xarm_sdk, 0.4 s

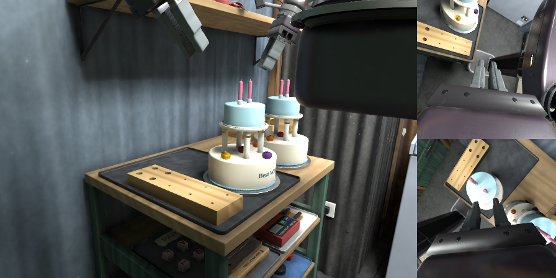R 404 -222 330, 27 32 -91, 76 -65 0, 30. L 319 141 355, -20 -57 -80, -95 -8 29, 14. Base. Camera -9 472 323, 64 -72 -25, -75 -67 2
right.set_servo_cartesian([404.3, -221.8, 330.1, -179.7, -25.0, 49.7])
right.set_gripper_position(272)
left.set_servo_cartesian([318.7, 141.2, 354.6, 159.7, -32.0, -74.0])
left.set_gripper_position(128)
base.move(0.0, 0.0, 0.0)

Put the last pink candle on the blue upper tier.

right.set_servo_cartesian([362.0, -270.4, 329.6, -179.6, -24.9, 49.7])
left.set_servo_cartesian([318.4, 139.9, 354.9, 159.8, -32.0, -74.1])
base.move(0.0, 0.2, 0.0)
